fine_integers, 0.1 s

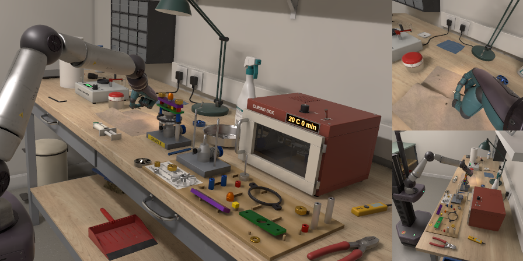R 653 391 46, -10 41 -91, 97 23 0, 0, tips 18 38 106, 19 52 108, 6 45 63, -10 42 56, -22 41 51. Base. Camera -73 -907 456, 58 75 -31, 80 -59 7
65312,39067,4563,-17211,-21756,-3763,0,1793,3773,10635,1937,5173,10813,626,4468,6293,-980,4235,5594,-2210,4145,5097,0,0,0

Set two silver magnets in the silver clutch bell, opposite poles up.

65177,38623,12547,-17262,-21809,-3664,0,1804,4265,10432,2016,4698,10533,627,4445,6312,-984,4371,5528,-2146,4059,5156,4,1,0
